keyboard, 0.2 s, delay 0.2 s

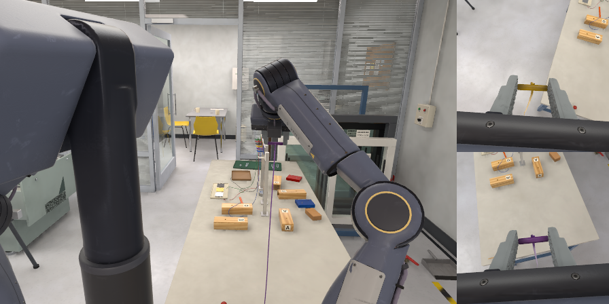R 125 183 774, 14 71 69, 98 0 -20, 39. L -300 183 775, -14 71 70, 98 -1 20, 39. Base. Camera 1637, 0 27 96, 100 -1 0

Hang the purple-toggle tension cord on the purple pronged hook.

R> x10 L> x39 B 3 21 -1.2
